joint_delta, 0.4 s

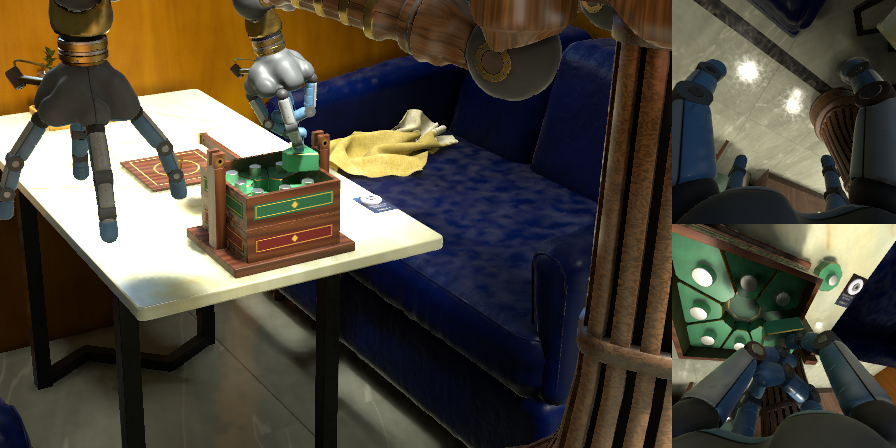R joints 27 88 -93 96 98 -99 -144, 621 -75 203, -25 -13 -96, -80 -54 28, 0, tips 0 12 159, 17 0 178, 0 -25 113, -20 0 178. L joints -7 99 82 106 -101 -95 39, 489 644 358, 0 0 -100, 77 -64 0, 195, tips 0 110 179, 110 0 179, 0 -110 179, -110 0 179. Torso joints 241. Base. Camera -433 1657 895, 45 -80 -39, -87 -49 2

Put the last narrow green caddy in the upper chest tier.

R499466478492463518494501t500501499i487500493m500499500r512500494 B500500500
